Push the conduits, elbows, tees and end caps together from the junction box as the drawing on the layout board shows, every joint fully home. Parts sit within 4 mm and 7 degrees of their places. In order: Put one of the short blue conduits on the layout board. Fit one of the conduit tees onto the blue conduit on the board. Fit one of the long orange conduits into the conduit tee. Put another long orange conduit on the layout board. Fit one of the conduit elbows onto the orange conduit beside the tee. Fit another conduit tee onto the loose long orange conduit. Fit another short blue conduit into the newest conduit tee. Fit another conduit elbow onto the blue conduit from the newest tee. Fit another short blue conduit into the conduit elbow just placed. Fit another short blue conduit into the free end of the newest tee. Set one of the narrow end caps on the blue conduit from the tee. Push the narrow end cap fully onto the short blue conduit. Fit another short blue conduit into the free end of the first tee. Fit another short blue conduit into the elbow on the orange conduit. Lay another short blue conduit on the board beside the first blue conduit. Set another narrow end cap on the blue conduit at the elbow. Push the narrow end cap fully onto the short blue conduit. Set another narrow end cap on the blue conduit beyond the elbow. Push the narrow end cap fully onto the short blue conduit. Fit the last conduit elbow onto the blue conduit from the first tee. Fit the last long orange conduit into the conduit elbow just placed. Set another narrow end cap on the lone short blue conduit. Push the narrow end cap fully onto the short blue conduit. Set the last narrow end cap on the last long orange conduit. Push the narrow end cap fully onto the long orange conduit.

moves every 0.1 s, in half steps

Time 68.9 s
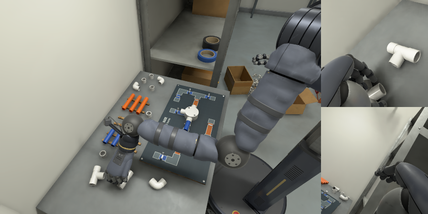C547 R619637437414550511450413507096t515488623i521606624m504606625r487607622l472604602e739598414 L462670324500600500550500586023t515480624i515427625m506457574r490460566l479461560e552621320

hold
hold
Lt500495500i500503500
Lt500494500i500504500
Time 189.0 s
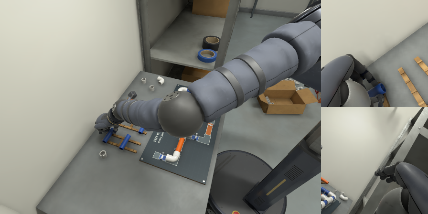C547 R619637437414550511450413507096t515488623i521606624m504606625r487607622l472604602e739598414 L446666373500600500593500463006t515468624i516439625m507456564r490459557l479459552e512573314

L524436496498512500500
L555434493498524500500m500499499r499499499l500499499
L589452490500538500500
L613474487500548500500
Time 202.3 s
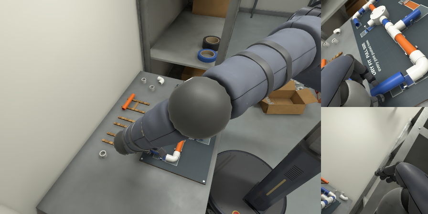C547 R619637437414550511450414507096t515488623i521606624m504606625r487607622l472604602e739598414 L490664348502600500463501407006t515468624i516439625m507455563r490458556l478458551e516554301

L500502502
hold
hold
L504510500500498502500
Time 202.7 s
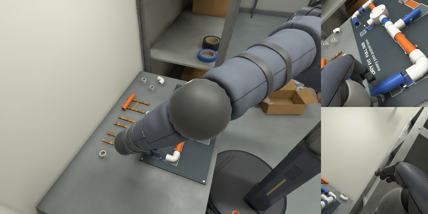C547 R619637437414550511450413507096t515488623i521606624m504606625r487607622l472604602e739598414 L490665348502600500463501407006t515468624i516439625m507455563r490458556l478458551e516554301

L506520498500496504500
L508520499500498504500
L506512498
L506506498500500502500
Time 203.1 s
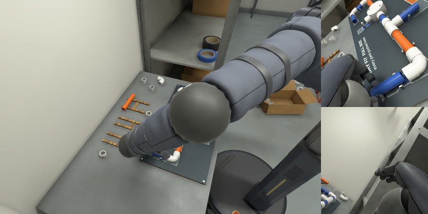C547 R619637437414550511450413507096t515488623i521606624m504606625r487607622l472604602e739598414 L491668348500600500465500406006t515468624i516439625m507455563r490458556l478458551e516556301

L506502496
L510500495
L512500495500500498500
hold
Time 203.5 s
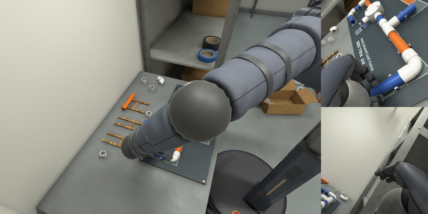C547 R619637437414550511450413507096t515488623i521606624m504606625r487607622l472604602e739598414 L493669347500600500465500406006t515468624i516439625m507455563r490458556l478458551e516555301

L504500500
hold
Lt503482494r500499499
L502498500
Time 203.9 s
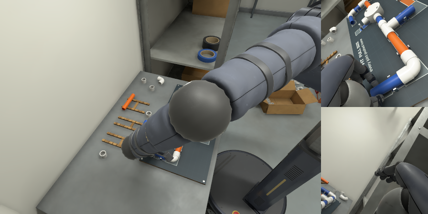C547 R619637437414550511450413507096t515488623i521606624m504606625r487607622l472604602e739598414 L494669347500600500465500406006t515468624i516439625m507455563r490458556l478458551e516555301

L508498497
L514500493
L518500493498500498500
L518500493
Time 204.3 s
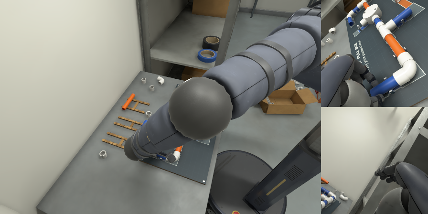C547 R619637437414550511450413507096t515488623i521606624m504606625r487607622l472604602e739598414 L496668346500600499465500406006t515468624i516439625m507455563r490457556l478458551e516553301

hold
L506500498
L504500500
hold
Lt503487496i502512496
Lt501495499i501504499
Lt500501500i500499500
Lt500502500i500498500
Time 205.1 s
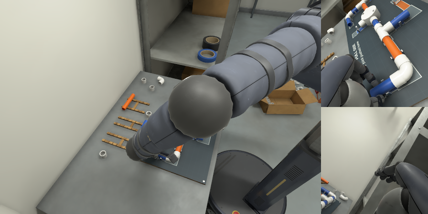C547 R619637437414550511450413507096t515488623i521606624m504606625r487607622l472604602e739598414 L498668345501600499465499406008t514470625i516438625m507455563r490457556l478458551e516552301

Lt500503500i499497500
Lt501503500i500496500
Lt501503500i500496500m500502503r500500503l500502504
Lm500502505r500501503l500501503
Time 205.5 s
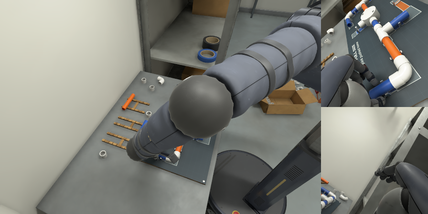C547 R619637437414550511450413507096t515488623i521606624m504606625r487607622l472604602e739598414 L498669345501600499465500406014t515473625i515434625m507456564r490458556l478459552e516552301

Lm499502508r500502507l501502505
Lm499500506r500501503l500500503
Lm500500503r500500502l500500503
Lm500500502r500500502l500500502
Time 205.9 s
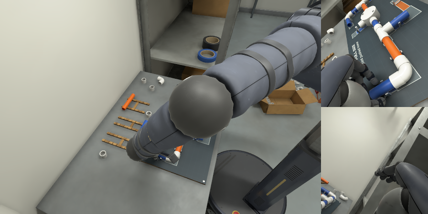C547 R619637437414550511450413507096t515488623i521606624m504606625r487607622l472604602e739598414 L498669345501600499465499406014t515474624i516432625m506458572r490459562l478460557e516552301

Lm500500502
Lr500500502l501500501
Lm500499502r500500502l501500501
L500496500i500499500r500500502
L500484500
L500468502500498500500t500499500i499501500r500501501l500501501
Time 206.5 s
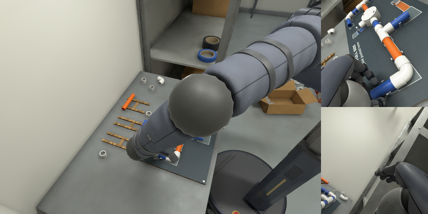C547 R619637437414550511450413507096t515488623i521606624m504606625r487607622l472604602e739598414 L498667345501600499465500406015t515474624i516431625m506457574r490459565l479460559e516551301

L493446510500482500500
L485430521500466500500
L476444533500448500500
L471470540502436500500
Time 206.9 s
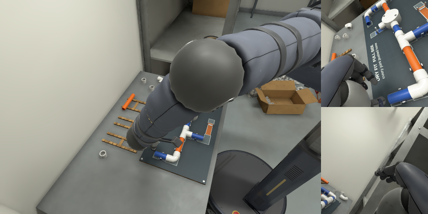C547 R619637437414550511450413507096t515488623i521606624m504606625r487607622l472604602e739598414 L495655349501600499487499401014t515473624i515433626m506457574r490460566l478461560e517538302

L469490542502432502500
L468498538500434502500
L476502529500450500500
L487500519500468500500
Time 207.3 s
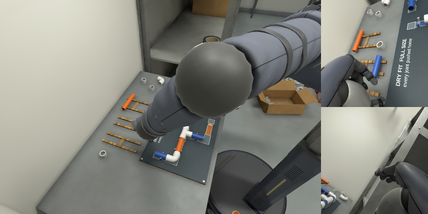C547 R619637437414550511450413507096t515488623i521606624m504606625r487607622l472604602e739598414 L489654357501600500533500405014t515473624i515433626m506457574r490460566l478461560e518539299

L491500513500478500500
L491500511500482500500
L491500511500482500500
L491500511500480502500
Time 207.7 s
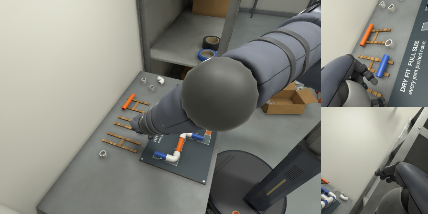C547 R619637437414550511450413507096t515488623i521606624m504606625r487607622l472604602e739598414 L487654360501600500547499412014t515473624i515433626m506457574r490460566l478461560e520543296

L489500515500478502500
L485498523500468500500
L480498529500458500500
L476500533500452502500
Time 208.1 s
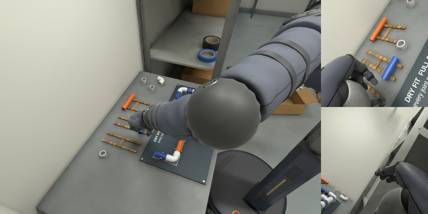C547 R619637436414550511450413507096t515488623i521606624m504606625r487607622l472604602e739598414 L484654364501600500566499425014t515473624i515433626m506457574r490460566l478461560e522549294

L472504536500442502500
L472508538500438500500
L476516531500450500500
L485520521500466502500
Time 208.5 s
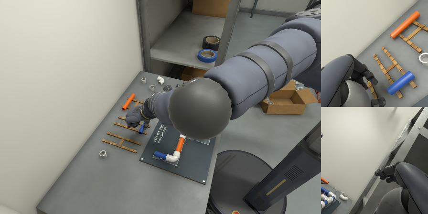C547 R619637437414550511450413507096t515488623i521606624m504606625r487607622l472604602e739598414 L478656371501600500590499456014t515473624i515433626m506457574r490460566l478461560e516554302

L493514510500484502500
hold
hold
hold
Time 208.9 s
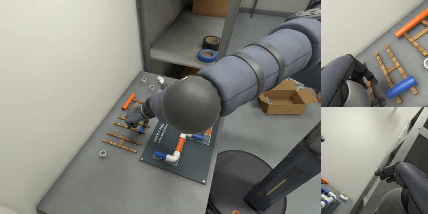C547 R619637436414550511450413507096t515488623i521606624m504606625r487607622l472604602e739598414 L477658372500600500593500463014t515473624i515433626m506457574r490460566l478461560e514556305

L505522510
L507544520
L505548516
L502540504
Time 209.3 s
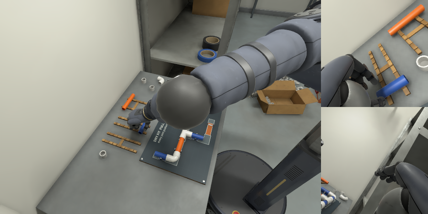C547 R619638437414550511450413507096t515488623i521606624m504606625r487607622l472604602e739598414 L478665375500600500593500463014t515473624i515433626m506457574r490460566l478461560e511559310

L502528500
L502516498
L500508498
hold
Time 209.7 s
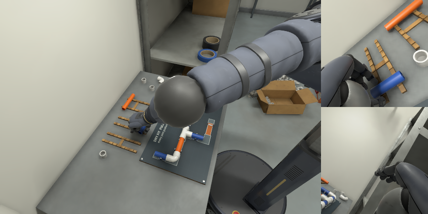C547 R619637436414550511450413507096t515488623i521606624m504606625r487607622l472604602e739598414 L478669375500600500593500463014t515473624i515433626m506457574r490460566l478461560e510561312

L500500502
Lt500496500i501505500
Lt500495500i501506500
Lt500495500i501506500
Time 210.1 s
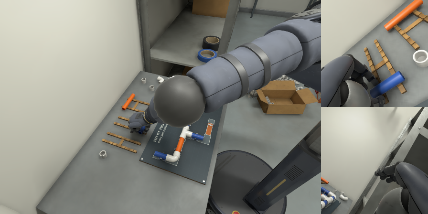C547 R619637437414550511450413507096t515488623i521606624m504606625r487607622l472604602e739598414 L478669375500600500593500463009t515470625i516436626m506457574r490460566l478461560e510561312

Lt500495500i500506500
Lt500496499i500505499
Lt501490497i502511496m500500497r500499498l501499498
Lt502484494i503517493r500500497
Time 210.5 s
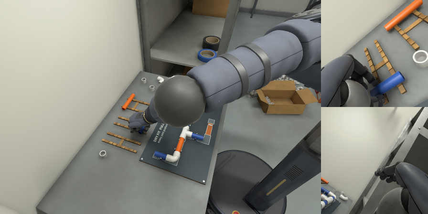C547 R619637437414550511450413507096t515488623i521606624m504606625r487607622l472604602e739598414 L478669375500600500593500463007t515469625i516439626m506457574r490460565l479461559e510561312

Lt502483494m500500497r500500497l501500497
Lt501482494i502517494m500500497r500500497l501500497
Lm500500497r500500497
Lm500500497r500500497l500500498
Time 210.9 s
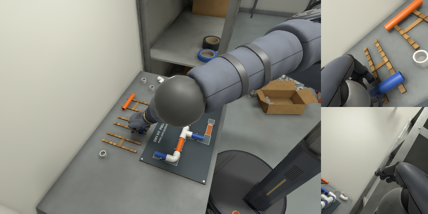C547 R619637437414550511450413507096t515488623i521606624m504606625r487607622l472604602e739598414 L478669375500600500593500463006t515469624i515439625m507456569r490460561l479461556e510561312

Lm500500497r500500497l500500498
hold
L500498500m500500497r500499497l500499498
L500486500
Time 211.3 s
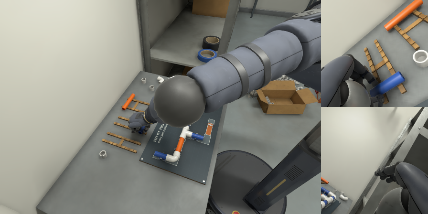C547 R619637437414550511450413507096t515488623i521606624m504606625r487607622l472604602e739598414 L478669375500600500593500463006t515469624i515439625m507456566r490459558l479460553e510561312

L502470502t502482494m500500497l500499498
L507446508500510500500
L517430517500524498500m500499498r499499499l500499499
L530440532500544498500
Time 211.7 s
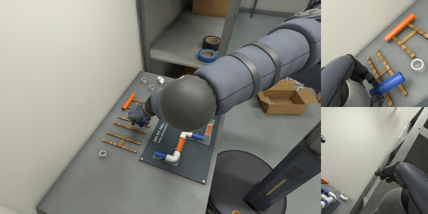C547 R619637437414550511450413507096t515488623i521606624m504606625r487607622l472604602e739598414 L481657378500600500588500452006t515468624i515439625m507456563r490459556l478459551e513557307

L541464545500560500500
L545484551500566500500r500498499
L545494551500566500500
L545500549500566498500
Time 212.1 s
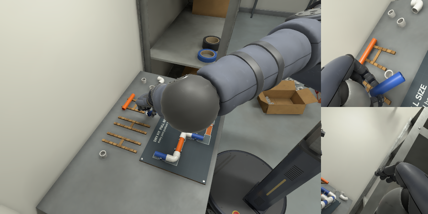C547 R619637437414550511450413507096t515488623i521606624m504606625r487607622l472604602e739598414 L490654388500600499555499417006t515468624i515439625m507455563r490457556l478459551e513556305

L545502547500564498500
L539500543502558498500e480496531
L536500538502552500500e478488537
L532498536500548500500e477488543
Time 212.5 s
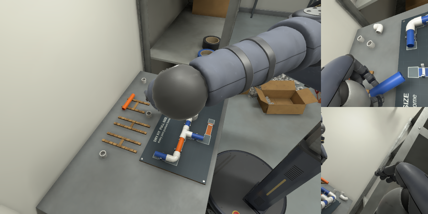C547 R619638436414550511450413507096t515488623i521606624m504606625r487607622l472604602e739598414 L499654397501600500517500401006t515468624i515439625m507455563r490457556l478459551e510555312

L530502532500546500500e481498541
L530504532500544500500e486506535
L532508532500544500500e490522529
L538524536500550498500e487536543
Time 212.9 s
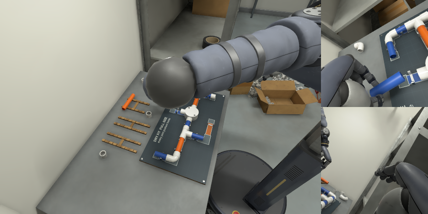C547 R619637437414550511450413507096t515488623i521606624m504606625r487607622l472604602e739598414 L505656404501600499484499401006t515468624i515439625m507455563r490457556l478459551e506556319

L538542538500554498500e486544555
L526546530500536498500e491540548
L511540513500514500500
L502522500
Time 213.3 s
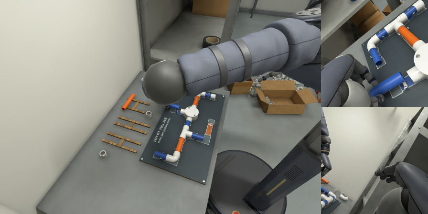C547 R619638437414550511450414507096t515488623i521606624m504606625r487607622l472604602e739598414 L510665409502600498463499407006t515468624i515439625m507455563r490457556l478459551e504564329

L500506496502500500500
hold
hold
L502510500500498502500
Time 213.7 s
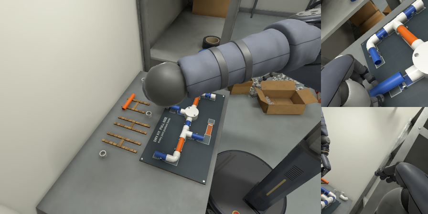C547 R619637437414550511450413507096t515488623i521606624m504606625r487607622l472604602e739598414 L509665409501600499464500407006t515468624i515439625m507455563r490457556l478459551e505565328

L506520498502498504500
L508520497
L506512496502500504500
L504506496
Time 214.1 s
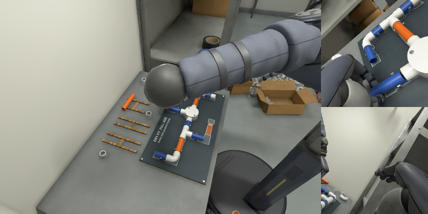C547 R619637436414550511450413507096t515488623i521606624m504606625r487607622l472604602e739598414 L511669408499600500464500407006t515468624i515439625m507455563r490457556l478459551e505566329

L506500498500500500500
L510500497
L512500495498500498500
hold
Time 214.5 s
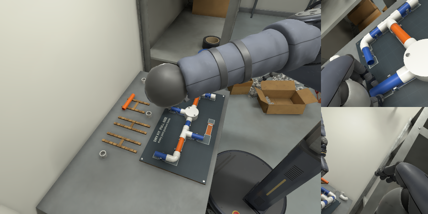C547 R619637437414550511450413507096t515488623i521606624m504606625r487607622l472604602e739598414 L513669408500600500464500407006t515468624i515439625m507455563r490457556l478459551e505566329

hold
hold
L508500497
L516500493500500498500
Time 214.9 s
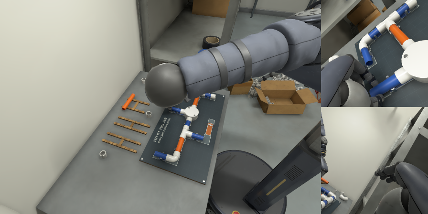C547 R619637437414550511450413507096t515488623i521606624m504606625r487607622l472604602e739598414 L514669407500600499464499407006t515468624i515439625m507455563r490457556l478459551e505566329

L520498493
L518498493
L510500497
hold
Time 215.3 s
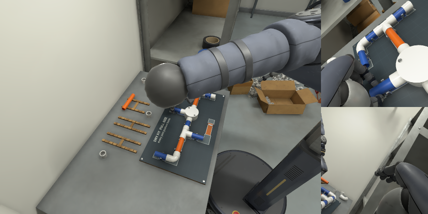C547 R619637437414550511450413507096t515488623i521606624m504606625r487607622l472604602e739598414 L516669406500600500464500407006t514468624i515439625m507455563r490457556l478459551e505565328

hold
Lt504483495
Lt503487497i502513496
Lt501496499i501505499
Lt500501500i500499500
Lt500502500i500498500
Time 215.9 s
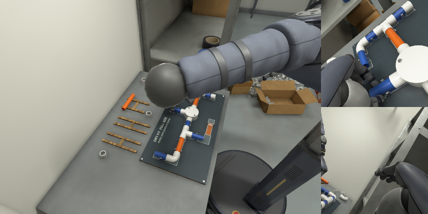C547 R619637437414550511450413507096t515488623i521606624m504606625r487607622l472604602e739598414 L517669406500600500464500407008t514470624i515438626m507455563r490457556l478459551e505565328

Lt500503500i499497500
Lt501504500i500496500
Li500496500m500501505r500502504l500500503
Lm500501504l500501503
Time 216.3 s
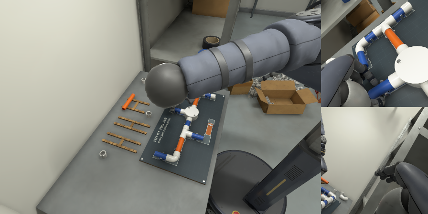C547 R619637437414550511450413507096t515488623i521606624m504606625r487607622l472604602e739598414 L517669406501600500464500407014t515474624i515433626m507456564r490458557l478459552e505565328

Lm500500506r500502507l501502506
Lm500500503r500500504
Lr500500502l500500503
Lm499500502r500500502l500500502
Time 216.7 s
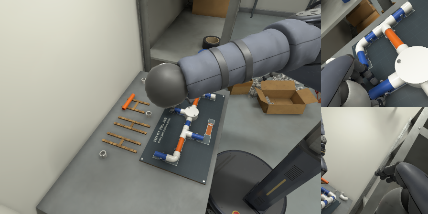C547 R619637437414550511450413507096t515488623i521606624m504606625r487607622l472604602e739598414 L517669406501600500464500407015t515474624i515432626m507456569r490459563l478460558e505565328

Lr500500502
Lm500500502r500500502
Lm500500502r500500502l501500501
L500496500t500501500m500500502
L500486500m500500502r500501501
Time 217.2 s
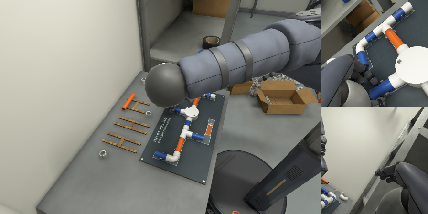C547 R619637437414550511450413507096t515488623i521606624m504606625r487607622l472604602e739598414 L517668406501600500464500407015t515474624i515432626m506457572r490459566l479461560e505565328

L500476500m500500502
L500480500m500500502
Le507512484
Le511524479
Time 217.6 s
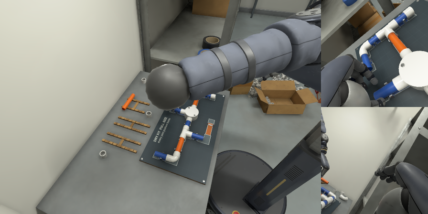C547 R619637437414550511450413507096t515488623i521606624m504606625r487607622l472604602e739598414 L517665406501600500464500407016t515475624i515432626m506457574r490460566l479461560e505564325

Le511524479
Le511524483
Le511522483
Le511520485
